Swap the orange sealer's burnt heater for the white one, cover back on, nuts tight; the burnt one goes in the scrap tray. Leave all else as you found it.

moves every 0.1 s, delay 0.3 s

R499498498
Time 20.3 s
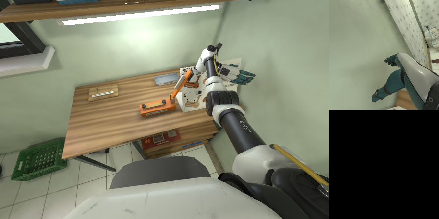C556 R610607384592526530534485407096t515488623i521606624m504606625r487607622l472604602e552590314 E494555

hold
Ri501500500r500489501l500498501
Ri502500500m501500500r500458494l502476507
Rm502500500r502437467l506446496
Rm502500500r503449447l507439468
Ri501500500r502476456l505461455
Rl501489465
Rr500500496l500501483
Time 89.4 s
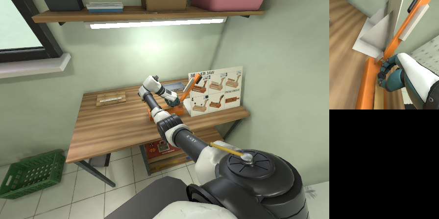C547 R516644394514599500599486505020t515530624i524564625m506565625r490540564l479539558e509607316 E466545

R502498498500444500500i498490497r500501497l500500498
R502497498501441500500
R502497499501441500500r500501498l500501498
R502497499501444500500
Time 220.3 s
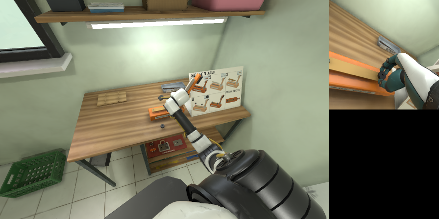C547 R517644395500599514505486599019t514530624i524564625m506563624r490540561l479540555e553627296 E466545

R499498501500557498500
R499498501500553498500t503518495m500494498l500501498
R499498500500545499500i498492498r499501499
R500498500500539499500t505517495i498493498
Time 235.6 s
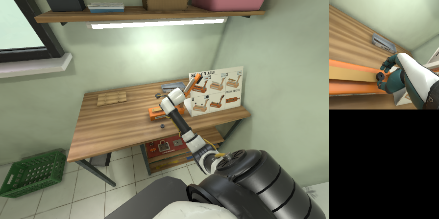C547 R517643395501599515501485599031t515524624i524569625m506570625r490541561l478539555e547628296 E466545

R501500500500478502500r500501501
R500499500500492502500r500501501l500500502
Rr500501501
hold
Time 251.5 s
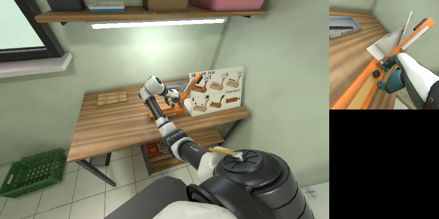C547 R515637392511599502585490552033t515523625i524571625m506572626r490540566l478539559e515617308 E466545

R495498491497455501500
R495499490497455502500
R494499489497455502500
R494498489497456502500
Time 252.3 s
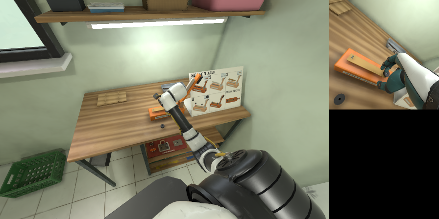C547 R510637385503600503475498597033t515523625i524571625m506572626r490540566l478539559e547627298 E466545

R478513452498487501500
R485527465499493501500
R492535481
R497534492499500500500
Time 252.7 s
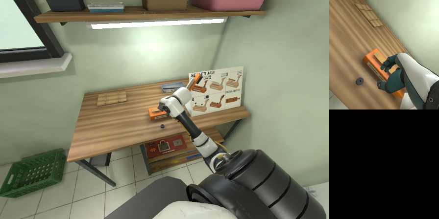C547 R503639368500600501443499582033t515523625i524571625m506572626r490540566l478539559e558627293 E466545

R499523497
R499511499
hold
hold
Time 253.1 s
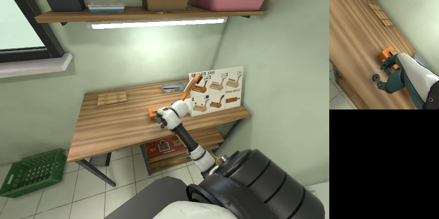C547 R500652362500600500440500580033t515523625i524571625m506572626r490540566l478539559e555633281 E466545

hold
hold
hold
R500499501
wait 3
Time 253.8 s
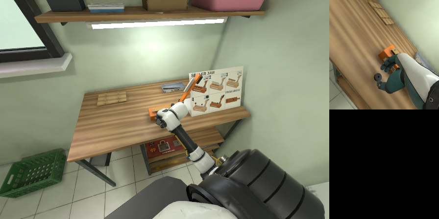C547 R500654361500600500440500580033t515523625i524571625m506572626r490540566l478539559e554634279 E466545

R498506499
R498514499
R499518499
R500515499
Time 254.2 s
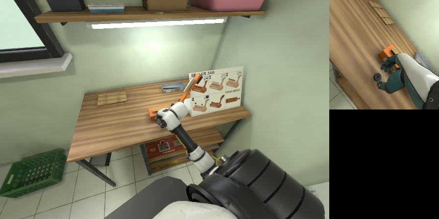C547 R500654362500600500440500580033t515523625i524571625m506572626r490540566l478539559e554633280 E466545

R499508499
R499502499
hold
hold
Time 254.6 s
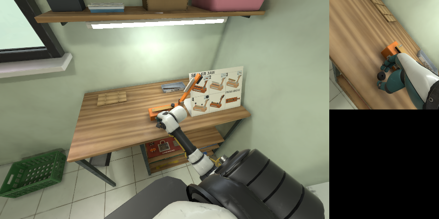C547 R500661362500600500440500580033t515523625i524571625m506572626r490540566l478539559e553634277 E466545

Rt500505500i500496501m500494500
hold
Rt500505500i500495500m500494500
Rt500501499m500498499
Rt500507498i499495498m500496498r500500499
Rt501514496i499492498m500493497r500500497l501500497
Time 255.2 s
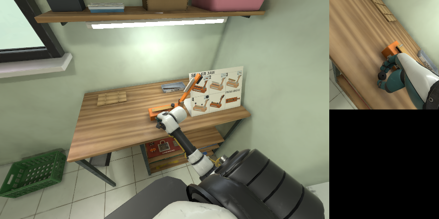C547 R500661362500600500440500580027t515526625i524568626m506567626r490540566l478539559e553635277 E466545

Rt501515496m500493498
Ri499493498r500500497
Rt501514496i499493498m499493498r500500497l501500497
Rr500500497
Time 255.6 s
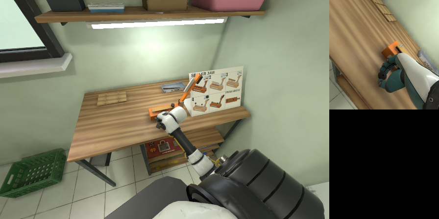C547 R500661362500600500440500580020t515529624i523564625m506565625r490540565l479539559e553635277 E466545

R499494499t501515496i499493498r500500497
R499488499m500493497r500500497l500500498
R499479500t501516496i499492498l500500498
R500470500t501516495m500492497r500501498l500501498
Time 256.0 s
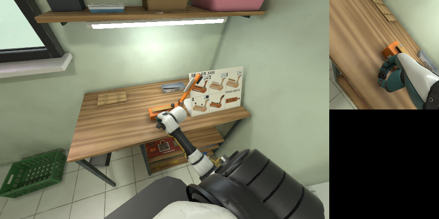C547 R500661362500600500440500580019t515530624i524564625m506564625r490540561l479539555e553635277 E466545

R498462502500499500500
R494455508500497500500r499501499
R490460512500487500500r499501499l500501499
R489473514500473500500
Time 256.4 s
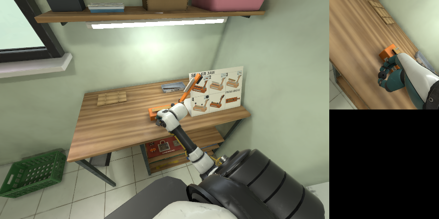C547 R500654362500600500440500580019t515530624i524564625m506564625r491540558l479539553e554634280 E466545

R488486516500462500500
R487491518500457500500t501517495i498491497r500501499l500501499
R485494520500456500500
R484496522500457500500
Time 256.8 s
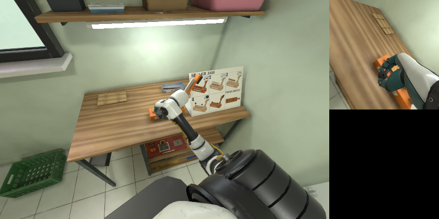C547 R497639366500600500427500568019t515530624i524564625m506564625r490541557l479541551e555628293 E466545

R484497522500458501500r500502499
R484496521500460501500t501518494
R485496520500463500500m500491496
R487496517500467500500
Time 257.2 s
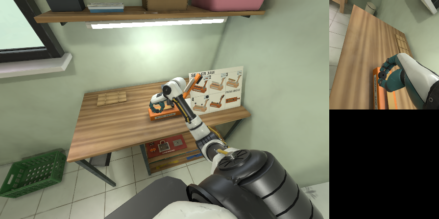C547 R491637374501600500401501514019t515530624i523564625m506564625r490542556l478542551e548619309 E466545

R489497513500471500500
R494497507501482500500
hold
hold
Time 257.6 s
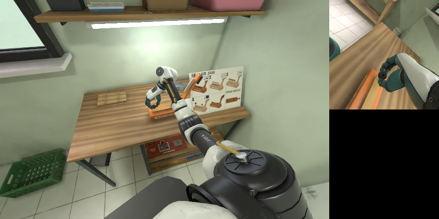C547 R485637383500600499408500462018t515530624i523564625m506564625r490543556l478542550e529606322 E466545

hold
hold
hold
hold
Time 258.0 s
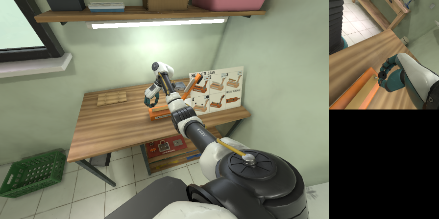C547 R484636385500600500415500447018t515530624i523564625m506564625r490543556l478542550e523600326 E466545

R499498498
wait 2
R500498498
hold
R500502498
R501507498
R502511498
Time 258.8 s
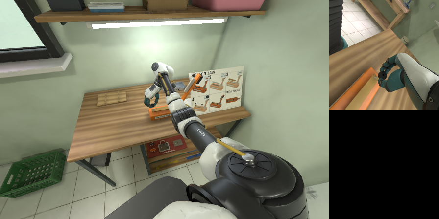C547 R484636385500600500415500448018t515530624i523564625m506564625r490543556l478542550e522600325 E466545

R501510499
R501508499
R500506498
R500505498
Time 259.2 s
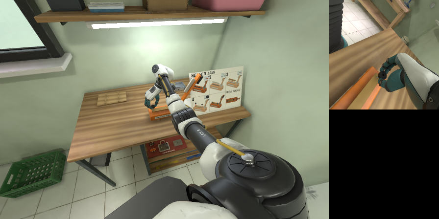C547 R484640385500600500415500448018t515530624i523564625m506564625r490543556l478542550e523601325 E466545

R499505498
R500504498
R500501498
Rt502519493i499491497m500492497
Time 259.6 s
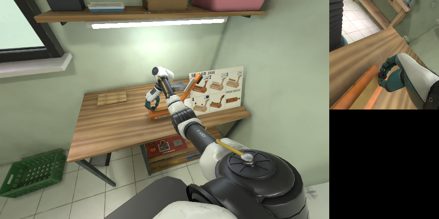C547 R484643385500600500415500448018t515530624i523564625m506564625r490543556l478542550e523601325 E466545

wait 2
R499499499500518500500
R499498498500536500500
R499498498500547500500
R499498498500552500500
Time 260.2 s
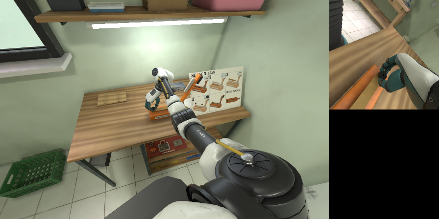C547 R484644385500600500415500448018t515530624i524563625m506564625r490543556l478542550e522602324 E466545

R499498498501556500500
R498498498501559500500
R498498499501559500500
R499498499501558500500
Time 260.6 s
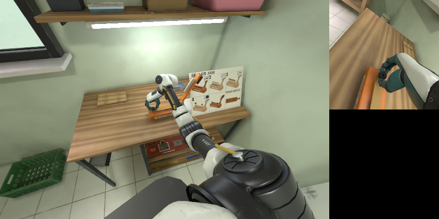C547 R484644385501600499400501504018t514530623i524563625m506564625r490543556l478542550e533615315 E466545

R499498499501558500500
R499498499501559500500
R499498499500560499500
R500498499500561499500
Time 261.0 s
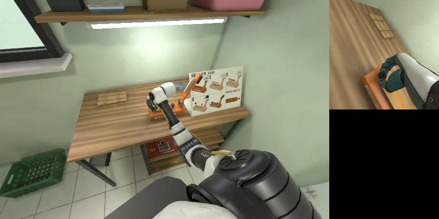C547 R484644385500600499435500576018t514530623i524563625m506564625r490543556l478542550e530626301 E466545

R500499499500563499500
R500498499500564499500
R499498499500562498500
R499498499500560499500
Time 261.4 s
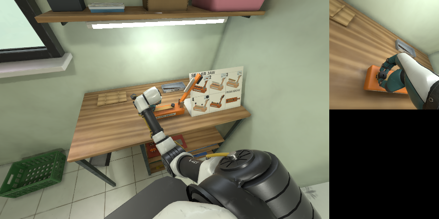C547 R484644385499600499512501599018t514530623i524563625m506564625r490543556l478542550e512626293 E466545

R500498499500557499500
R501498498500546499500
R501498498500525499500
Rt503519494
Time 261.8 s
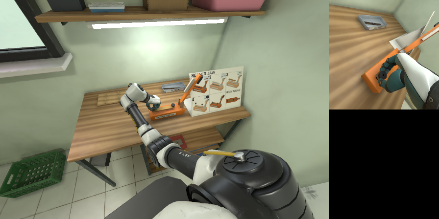C547 R484645385500600500584500554018t514530623i524563625m506564625r490543556l478542550e498615301 E466545

hold
hold
R500498498t501511497i499495498m500495498
R500497499500498501500t499501500i500499500m500499500
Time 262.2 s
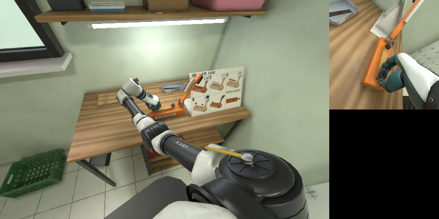C547 R484644385501600500599499515018t515530623i524563625m506564625r490543556l478542550e494604309 E466545

R500497499500496501500t499498500i500502500m500502500
R500497498500491500500t499497500i500504500m500504500
R499498498500475500500t500497500i500505500m500505500
R499499499500457500500i500503500
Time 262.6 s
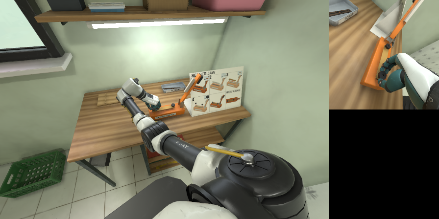C547 R484644385500600500599500516020t515529624i524564625m506564625r490543556l478542550e494605309 E466545

R500499499500444500500t500498500i500502500m500503500r500499502l500499501
R500498499501440500500t500498500r500498506l501498505
R501498498501439501500i500502500r500498504l500498504
R501499498501437500500r500497504l501499506
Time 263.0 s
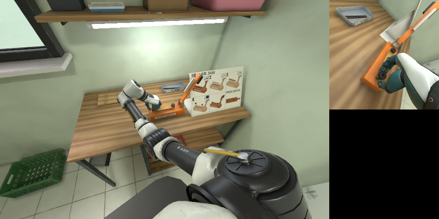C547 R484644385500600499588500547028t515525624i524568625m506569625r490543556l478542550e497613303 E466545

R500498499501437500500r500498504l500499504
R499498500500441500500l501500504
R499498500500442501500l500500502
R499498499500442501500r500500502
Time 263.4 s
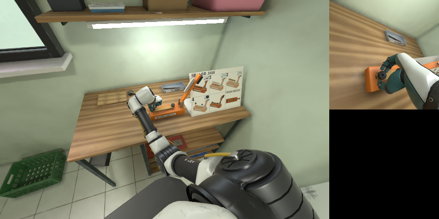C547 R484644385500600500522500598031t515524624i524570625m506570625r490541561l478540555e510626293 E466545

R499498498500441501500l500500501
R500498498499441501500r500501501
R500498499499441501500r500501501
R500497499499442501500
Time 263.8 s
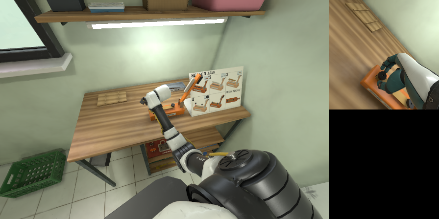C547 R484644385501600500443500582032t515524624i524571625m506570625r490539564l479539559e527627299 E466545

R499497499499443501500
R500497499499449501500
R499497499499454501500
R500497498499459500500
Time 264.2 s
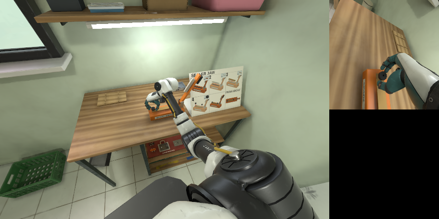C547 R484645385501600501401501513032t515524624i524571625m506570625r490540566l479539560e534617313 E466545

R500497498500474500500
R500497497500489500500
R501498498
hold
